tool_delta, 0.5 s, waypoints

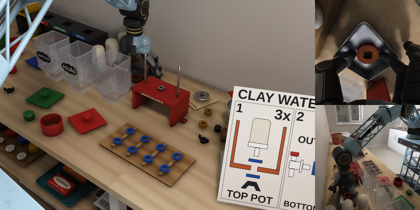R -67 700 1146, 1 100 0, 100 -1 -4, 56, tips 0 -40 175, 30 94 176, 0 39 178, -30 94 177. Camera 728, 1 59 80, 100 -2 0

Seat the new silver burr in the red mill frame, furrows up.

R500500462500500500515t500492500i500527484m500507500r500524485
